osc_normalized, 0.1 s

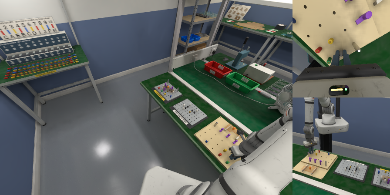R 392 -249 784, -1 0 -100, 32 -95 -1, 11. Base. Camera 0 175 1551, 66 22 -72, 31 -95 0

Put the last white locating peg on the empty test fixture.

[0.000, 0.001, 0.009, 0.000, 0.000, 0.000, 1.00, 0.000, 0.000, 0.000]
